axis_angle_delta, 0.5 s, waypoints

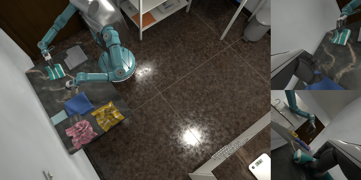R 607 -16 794, 13 69 -71, 13 70 71, 1, tips 15 32 124, 20 46 124, 5 49 125. L 560 330 902, 8 -4 -100, -86 51 -8, 26, tips 15 -26 124, 21 -68 125, 4 -68 125. Base. Camera 483 1157 2409, -20 -31 -93, -81 59 -3

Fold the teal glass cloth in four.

right position: -0.2 -1.3 -1.0; rotation: 0.97 -0.24 0.00 1.1; gripper: 0.0; thumb: 0.2 1.2 -0.3; index: 0.0 -0.5 -0.2; middle: 0.0 -0.2 -0.1
left position: 0.0 0.0 0.0; rotation: 0.77 0.59 -0.26 0.1; gripper: 2.6; thumb: 0.0 0.0 0.0; index: 0.0 0.0 0.0; middle: 0.0 0.0 -0.1
